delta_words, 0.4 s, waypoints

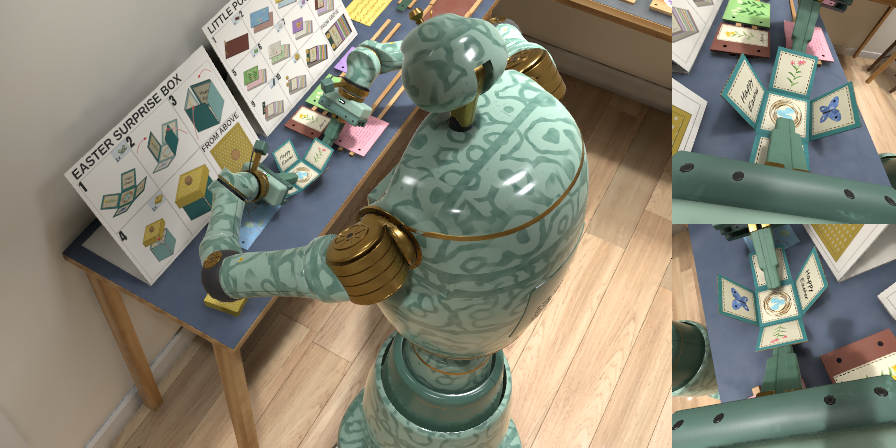R -20 1429 1273, -43 76 -49, -74 1 67, 0. L -100 1448 1185, 55 57 61, 75 -1 -66, 0. Base. Camera 1464, 0 81 59, 100 0 0

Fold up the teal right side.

R left 25 up 16 near 27 tipnear 1 tipleft 1 open 1 L down 2 tipnear 1 B500500500
